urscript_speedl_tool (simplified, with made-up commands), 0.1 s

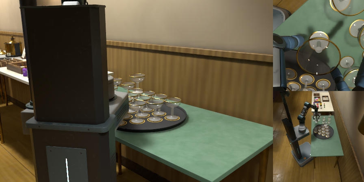R -276 371 1558, 0 100 1, 63 0 78, 83, tips 0 -51 158, 126 0 136, 0 52 158, -126 0 136. Base. Camera 1227, 0 26 97, 100 2 0

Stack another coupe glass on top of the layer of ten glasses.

speedl(in_tool([-0.148, 0.077, -0.151, 0.00, -0.02, 0.04]), a=5)
rq_move(146)
set_thumb([0.000, 0.000, 0.000])
set_index([0.000, 0.000, 0.000])
set_middle([0.000, 0.000, 0.000])
set_ring([0.000, 0.000, 0.000])
set_base([0.000, 0.000, 0.00])
